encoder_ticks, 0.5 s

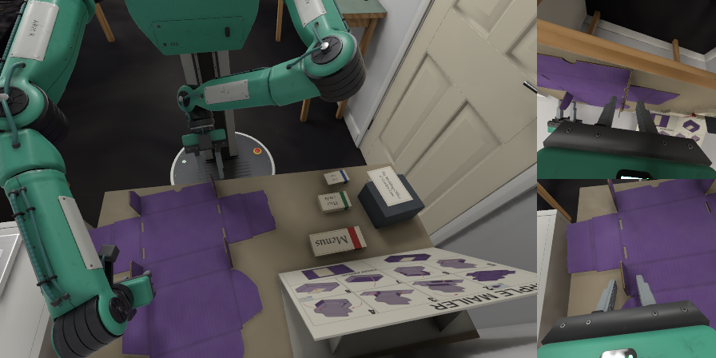R joints 77 13 -98 32 101 -104 15, 691 -226 41, -52 -3 -85, -7 100 1, 36. L joints 86 1 -124 119 32 -96 135, 456 -29 60, 74 5 -67, -6 100 0, 36. Torso joints 657. Base. Camera 887 5 670, -53 16 -83, 22 98 4
2924,2196,938,2416,3194,868,2222,36,3024,2058,636,3401,2413,953,3586,36,657,0,0,2048

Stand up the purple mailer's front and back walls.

2915,2196,937,2416,3191,878,2222,36,3011,2058,625,3384,2400,966,3584,36,658,0,0,2048
